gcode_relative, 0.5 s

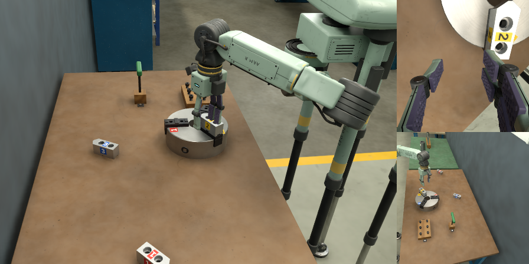R 545 118 976, 0 -1 -100, -85 -53 0, 54. Base. Camera 745 1013 1544, -16 -82 -55, -99 16 5

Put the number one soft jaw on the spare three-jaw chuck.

G91 G1 X51.3 Y104.9 Z-16.2 A0.2 B0.2 C2.9 S53.8
